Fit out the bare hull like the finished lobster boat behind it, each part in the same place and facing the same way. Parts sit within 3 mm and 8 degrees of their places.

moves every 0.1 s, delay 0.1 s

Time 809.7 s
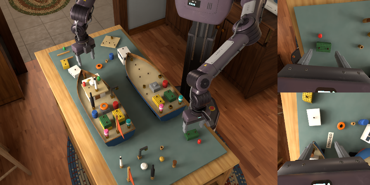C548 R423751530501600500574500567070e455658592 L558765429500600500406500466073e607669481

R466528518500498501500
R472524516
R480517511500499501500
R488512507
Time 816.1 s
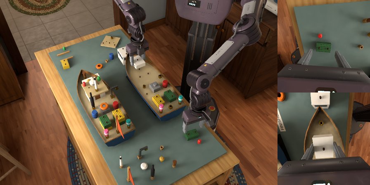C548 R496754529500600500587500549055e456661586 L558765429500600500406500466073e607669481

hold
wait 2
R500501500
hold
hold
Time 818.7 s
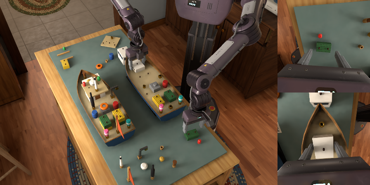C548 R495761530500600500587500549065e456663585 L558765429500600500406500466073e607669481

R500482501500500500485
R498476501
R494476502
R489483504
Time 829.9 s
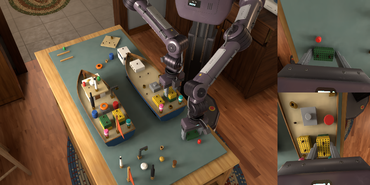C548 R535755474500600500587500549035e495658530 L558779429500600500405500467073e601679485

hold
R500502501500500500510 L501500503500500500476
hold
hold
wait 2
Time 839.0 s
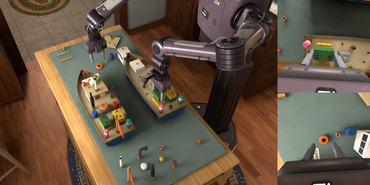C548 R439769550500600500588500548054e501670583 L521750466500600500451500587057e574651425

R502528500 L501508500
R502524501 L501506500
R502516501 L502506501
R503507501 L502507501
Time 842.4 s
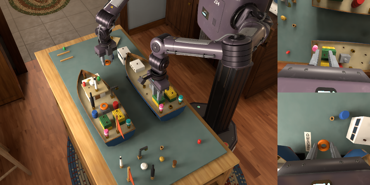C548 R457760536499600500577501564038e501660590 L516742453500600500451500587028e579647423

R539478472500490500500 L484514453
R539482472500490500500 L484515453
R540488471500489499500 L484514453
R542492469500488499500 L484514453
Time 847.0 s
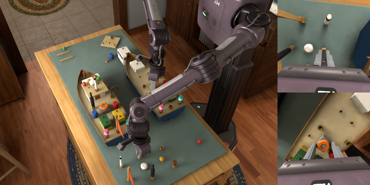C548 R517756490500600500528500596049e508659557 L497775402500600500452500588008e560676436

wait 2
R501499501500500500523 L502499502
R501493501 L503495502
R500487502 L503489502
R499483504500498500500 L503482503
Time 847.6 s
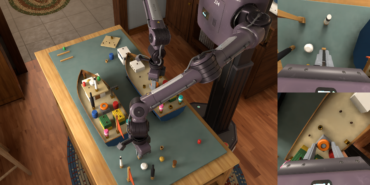C548 R517754490500600500527500596049e508657558 L497773402500600500452500588007e561674435

R498481507500495500500 L503477504501500499500
R495486513500490500500e498485511 L504477509
R491492518500486500500 L505479514
R490497521500484500500 L507480521
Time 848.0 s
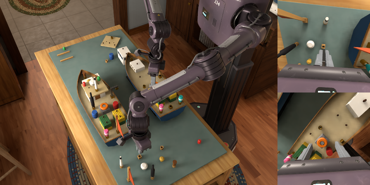C548 R515747493500600500516500599072e507651563 L498764404501600501452500588007e564666431

R490500522500482500500 L509481528
R489501523500481500500 L510481532
R489501523500482500500 L510481534500500499500
R489502523500482500500 L509482534
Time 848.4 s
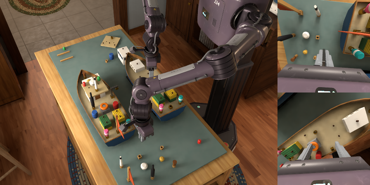C548 R510747502500600501489499599072e505648571 L501755416501600500452500588007e571659425

R489501523500482500500 L509482534501500499500
R489501524500482500500 L510482534
R489501523500481500500 L510482534
R489501522500481500500e500491517 L509482534e500483504
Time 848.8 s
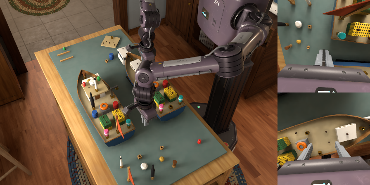C548 R505747512500600500462500593072e504646580 L505747430502600501452500588007e575655423

R490502522500482500500e501491517 L509482533e498481506
R490502523500482500500 L509483533500500499500e498484506
R489501523500482500500 L510485534e497484507
R489501522500481500500 L510489535501500499500e495488507
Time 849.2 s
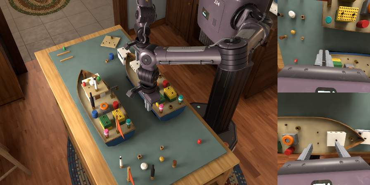C548 R500747522500600500438500578072e505643588 L509739445502600501452500587007e575647425

R489502523500481500500 L510493536e494492507
R489502522500482500500 L510496536e493493508
R489502522500482500500e501502518 L510497537e491490511
R489502522500482500500e500507521 L511499537e489492512
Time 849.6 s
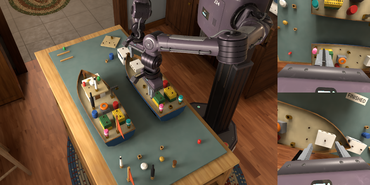C548 R495748531500600500418500558072e505641596 L513736460503600502452500587007e573643428

R490502522500482500500e500509521 L510502537500500499500e487497511
R490502522500481501500e500509520 L510505537e486502511
R489503522500481501500 L510507537e486503511
R489503522500482500500 L511507536501500500500
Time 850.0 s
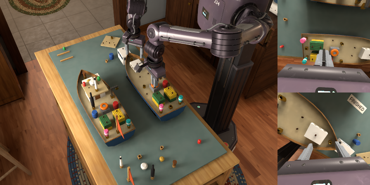C548 R490748541500600500405500532072e506645606 L517737476504600501451501587007e568643433

R490502522500482500500e503506517 L511508536
R490502522500481500500e502509516 L511509536
R490504522500481500500e502510515 L510510537501500499500
R489506522500482500500e503509515 L510512536
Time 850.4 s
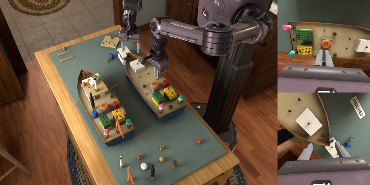C548 R485749550500600500400500504072e507647614 L521740492504600502451500587007e561645439

R489508521500482500500e503508512 L509513533
R490510521500481500500e503510513 L509513527
R490511520500482501500e502511510 L507512521
R492511518501484501500e502509509 L506509515
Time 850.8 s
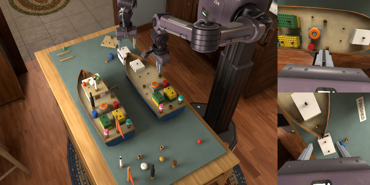C548 R480753560500600500403500476072e509652621 L524746506505600503451500587007e555649446

R494509514501487500500e501506505 L504506510
R496506509500491500500e501507505 L503504505501500499500
R498504506500495500500e500506502
R499502503500497500500e500503501
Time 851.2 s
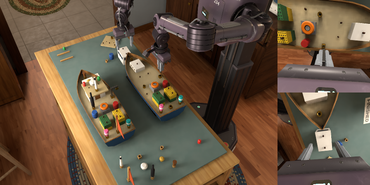C548 R477756566500600500408500460072e510655624 L525748510506600503451500587007e553650448

R500501501
hold
hold
hold
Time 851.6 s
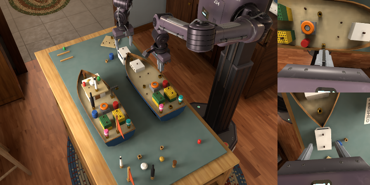C548 R476757567500600500409500458072e510655624 L525748510506600503451500587007e553650448

hold
hold
R502500497 L501501498
hold
L501501498
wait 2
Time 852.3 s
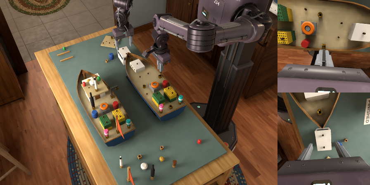C548 R476757566500600500409500458072e510655624 L525748509506600503451500587007e554650447

R502506500 L501507500
R502513500 L500512500
R502521500 L500512499
R501526499 L501508499
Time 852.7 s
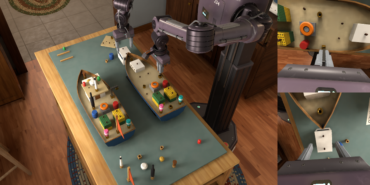C548 R476762566500600500409500458072e509658623 L525752510506600503451500587007e553652448

R501525499 L502506500
R501521500500499501500 L502506500
R502516500 L502510499
R502511500 L501512500
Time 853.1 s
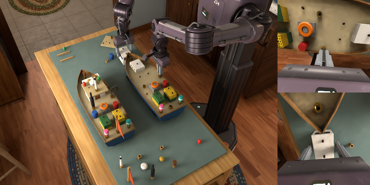C548 R477771566500600500409500458072e508662620 L525755509506600503451500587007e552654448

R501506499 L501508500
hold
hold
R501500500500500500477 L501502499500500501513
R501500500
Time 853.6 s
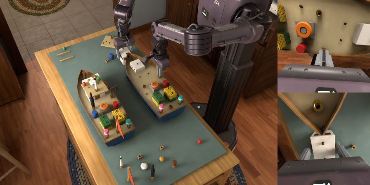C548 R476773566500600500409500458072e507663620 L525757510506600503451500587007e552655449

L501502499500500500500
hold
L502501500
hold
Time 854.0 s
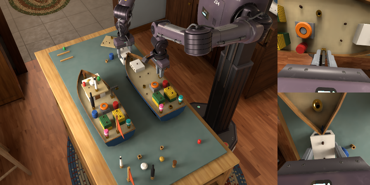C548 R476773566500600500409500458058e507662620 L525757509506600503452500587020e552655449

R502499500 L502499500500500500516
R502493500 L501493499
R501485499 L501485499500500501500
R501474499 L502475499
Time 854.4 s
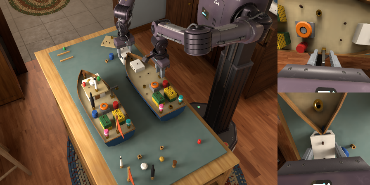C548 R477771566500600500409500458058e508661621 L525755510506600503452500587036e552653448

R502464499 L502468499
R501454499 L501468495499500501500
R502451499500501500500e506478505 L501473490e510480494
R504458495500504500500 L501484479
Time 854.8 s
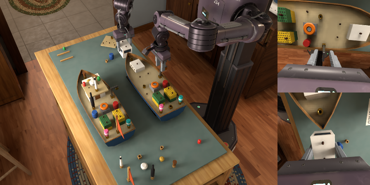C548 R476754566500600500409499458058e511653625 L525742508504600502452500588036e556645445

R506468490501507500500 L500494467
R509481484501512500500 L500501455500500500500
R511490478500516500500 L500503447
R513496477500518500500 L500504445
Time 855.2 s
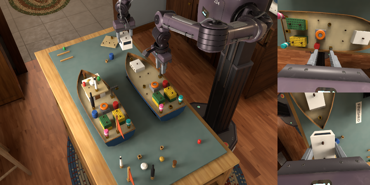C548 R479742561500600500404500471058e511650623 L524739492504600502451500587036e566644434

R513497478500518500500 L500504445499500501500
R513498479500518500500e494494482 L500504446e527498478
R513499478499518500500e494490480 L500504446e526498482
R513499478499518500500e494493480 L500504446e523501485
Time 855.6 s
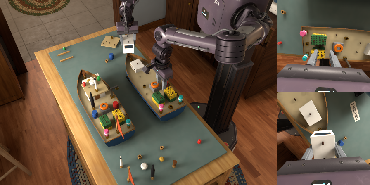C548 R484741551500600500400500499058e508648616 L524740468503600502451500587036e578644424

R513498478500518500500 L500504446e520504487
R513499478500518500500 L499505447499500501500e518503489
R512499478500518500500e495496479 L500509448e514504492
R512499479500518500500e497492478 L500515450e508506494
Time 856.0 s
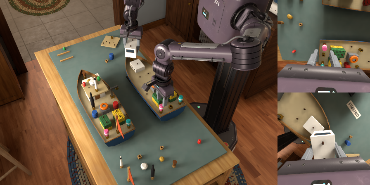C548 R489740541500600500403500526058e506647608 L523742444502600502452500587036e587646418

R513499479500518500500e497495478 L500521453e504511495
R513500479500518500500e496500479 L500525454499500501500e503519494
R512501479499518500500e496503480 L499527453e501521495
R512500479499518500500e497502480 L499527453499500501500e498522496
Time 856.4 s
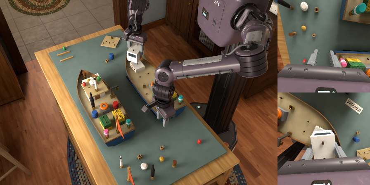C548 R495740531500600500414500551058e504646599 L523752423502600501452500588036e589653416

R513500479500518500500e498498477 L499525455
R513501479500518500500e500495475 L500522461499500501500
R512502479500518500500e500498476 L500518468e493517501
R512505480500517500500e499504477 L500512478e494515500
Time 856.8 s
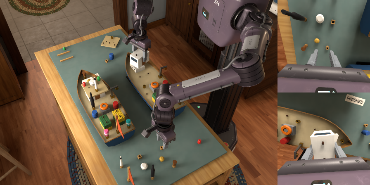C548 R500741522500600500432500573058e504645589 L522762404501600501452500588036e587661415

R512507481499516500500e499507477 L500508487
R509510486499513500500 L500504495499500501500
R505512493500508500500 L500501499
R503512497500504500500
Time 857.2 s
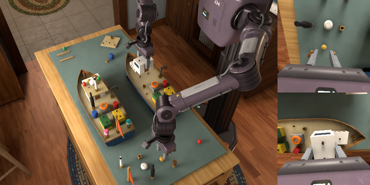C548 R504744514500600500449500586058e503649582 L522765398500600500452500588036e587663416

R502510499
R501507501
R501504501500501501500
hold
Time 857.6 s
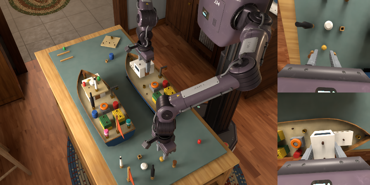C548 R504748513500600500451500587058e503651581 L522765398500600500452500588036e587663416

R501500502500500500500
hold
hold
hold
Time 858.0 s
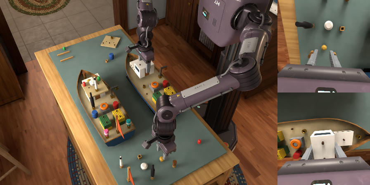C548 R504748513500600500452500587058e503651581 L522765398500600500452500588036e587663416

hold
R500500502 L501500502
R500500503 L501500503
R500500503
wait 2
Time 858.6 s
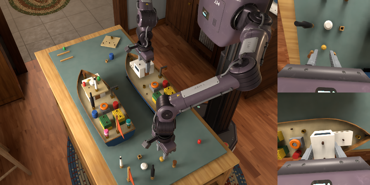C548 R504748513500600500451500587058e503651582 L522765398500600500452500588036e587663416

R501506502 L501509502
R501511502 L502518502
R501511502 L502525502
R501507501 L500527501
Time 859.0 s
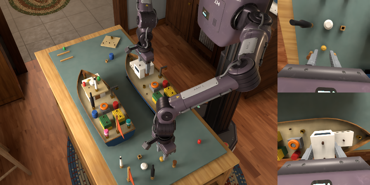C548 R504751514500600501452499587058e502653581 L522770398500600500452500588036e585667416

R501506501 L501523501
R501505501 L501515502
R501506501 L501507502
R501506502
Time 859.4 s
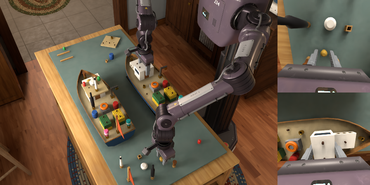C548 R504754513500600500452500587058e502654580 L522779399500600500452500588036e583671417

R501504502 L501500501
hold
hold
R501502502500500500510 L501500501500500500477
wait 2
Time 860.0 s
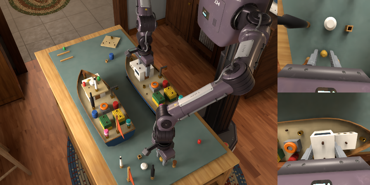C548 R504755513500600500452500587058e502655580 L522779398500600500452500588036e583671417

hold
hold
R501501501
hold
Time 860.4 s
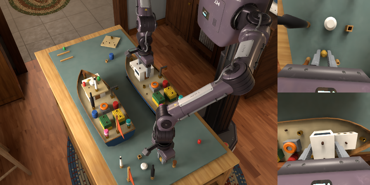C548 R504755514500600501452500587068e502655580 L522779398500600500452500588021e583671417

L501500502500500501492
R500497501 L501497502
R501491501 L501491502500500500500
R501482502500500500540 L500485504
R500472502500500500540 L499481507
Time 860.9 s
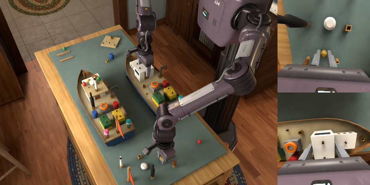C548 R504752513500600501451499587068e502653581 L522777399500600500452500588021e585669416

R499470504499499500540 L498480516
R497475508500498500540 L496481529
R492483517500496500536 L494482539
R486490528500494500500e502490526 L491481545
